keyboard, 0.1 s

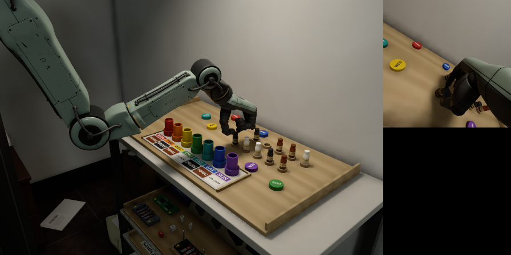R 148 470 950, 4 100 2, 88 -5 47, 1, tips 22 40 128, 25 68 131, 8 52 87, -14 49 77. Base. Camera 528, 0 43 91, 100 0 0

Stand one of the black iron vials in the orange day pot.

> r1 x1 middle 0 0 -2 ring 0 0 -2
